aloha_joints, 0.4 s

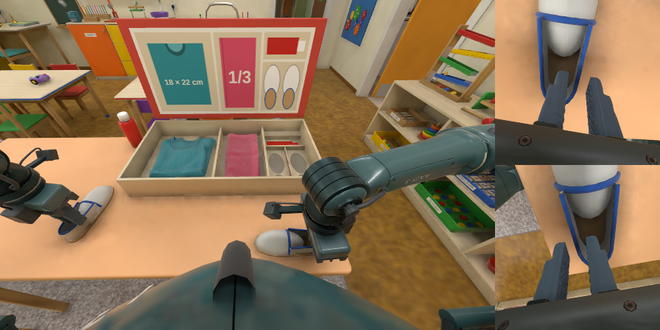R joints 89 42 -97 143 -96 96 -168, 254 -159 53, 1 -17 -99, 100 0 1, 19. L joints 107 92 -113 123 -95 82 -158, 341 397 54, 7 -1 -100, -17 -99 0, 20. Torso joints 255. Base. Head -3 45. Camera 110 -4 445, 71 -4 -71, -5 -100 0
[1.868, 1.602, -1.964, 2.147, -1.656, 1.428, -2.760, 0.18, 1.547, 0.724, -1.698, 2.501, -1.670, 1.671, -2.929, 0.17, 0.255, 0.000, 0.000, 0.000, -0.051, 0.787]

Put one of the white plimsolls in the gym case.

[1.861, 1.601, -1.968, 2.147, -1.661, 1.418, -2.758, 0.18, 1.546, 0.724, -1.699, 2.501, -1.670, 1.670, -2.929, 0.17, 0.255, 0.000, 0.000, 0.000, -0.049, 0.787]
